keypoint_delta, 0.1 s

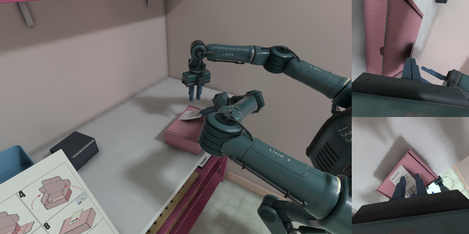R 74 430 741, -3 100 1, 90 2 43, 24. L 105 459 664, -77 50 39, -45 -87 22, 0. Base. Camera 1359, -1 58 81, 100 2 0

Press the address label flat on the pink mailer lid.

R478522470495500505495500505 L504514497501500501501500501 B500500500
